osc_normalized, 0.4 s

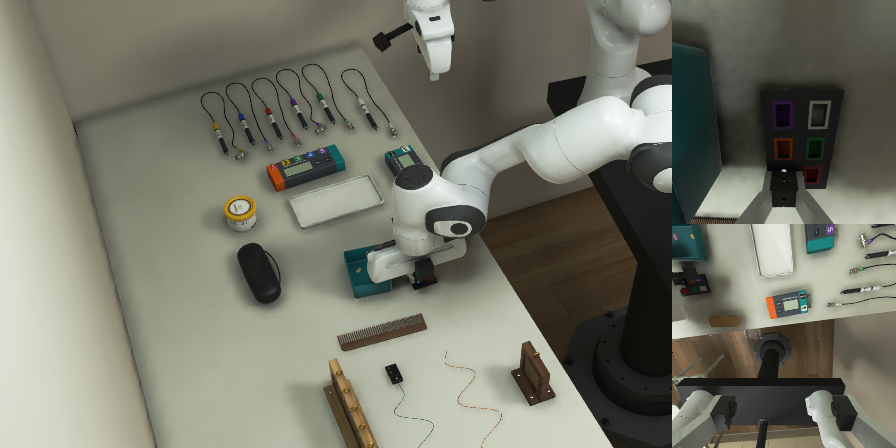R 587 -135 321, 0 0 -100, 0 -100 0, 80. L 696 167 21, 0 0 -100, -99 -12 0, 0. Camera 1005 1431 1570, -8 -68 -73, -98 20 -8

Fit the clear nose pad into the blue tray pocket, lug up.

[0.000, 0.000, 0.000, 0.000, 0.000, 0.000, -1.00, 0.000, 0.000, -0.007, 0.000, 0.000, 0.000, 0.81]
